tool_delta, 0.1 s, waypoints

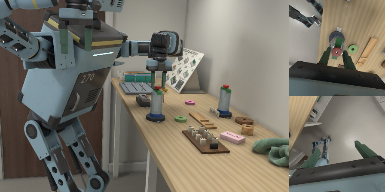R -208 102 977, 0 100 0, -42 0 -91, 110. L 80 297 1404, 1 100 0, 97 -1 24, 39. Base. Camera 461, 1 24 97, 100 -5 0

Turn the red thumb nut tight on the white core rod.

R500500500500500500500 L500500499500500443500 B500500500
